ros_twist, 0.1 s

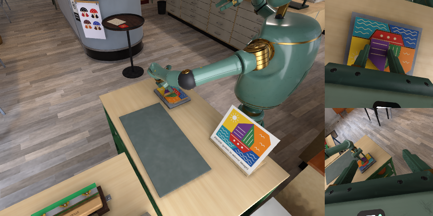R 417 -129 479, 65 57 -50, 61 -79 -12, 110. L 495 285 62, -15 -48 -87, -93 37 -4, 44. Base. Camera -83 1096 849, 44 -56 -70, -79 -61 -1

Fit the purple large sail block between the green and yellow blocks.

right_twist: {linear: {x: 0.000, y: 0.000, z: 0.000}, angular: {x: 0.00, y: 0.00, z: 0.00}}
right_gripper: {position: 0.110}
left_twist: {linear: {x: 0.007, y: 0.000, z: -0.022}, angular: {x: -0.03, y: 0.15, z: 0.00}}
left_gripper: {position: 0.040}
cmd_vel: {linear: {x: 0.000, y: 0.000}, angular: {z: 0.00}}
